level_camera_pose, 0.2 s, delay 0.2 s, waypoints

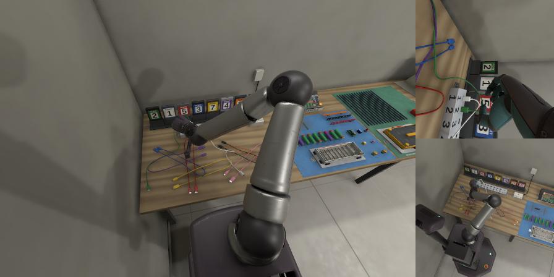R -119 642 576, 13 68 72, -94 -14 30, 13, tips 17 28 107, 17 66 108, 6 44 74, -10 40 66, -21 39 59. Base. Camera 762, 0 79 61, 100 0 0
R470660394513568572406486530013t500500500i500500500m500500500r500500500l500500500 B500500500

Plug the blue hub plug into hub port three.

R464658389525583550420489559013 B499500500
